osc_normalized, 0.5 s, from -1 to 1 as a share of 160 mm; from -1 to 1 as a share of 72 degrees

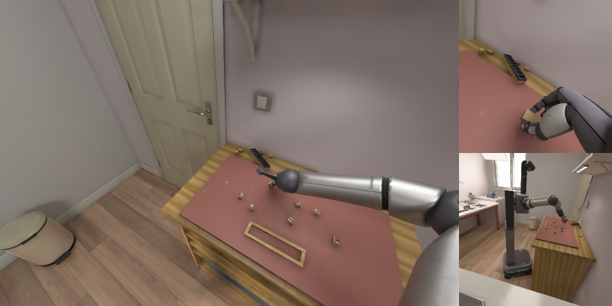R 558 -179 920, 21 27 -94, 80 -60 0, 9, tips 12 24 105, 13 53 106, 6 36 60, -8 34 53. Base. Head 0 40. Camera 136 -2 1441, 76 0 -64, 0 -100 0

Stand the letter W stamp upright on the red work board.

[-0.095, 0.172, -0.152, -0.001, -0.001, 0.112, 0.88, 0.000, 0.000, 0.000, 0.000, 0.000, 0.000, 0.000, 0.000, 0.007, 0.000, 0.000, 0.000, 0.000, 0.000, 0.000, 0.000, 0.000]
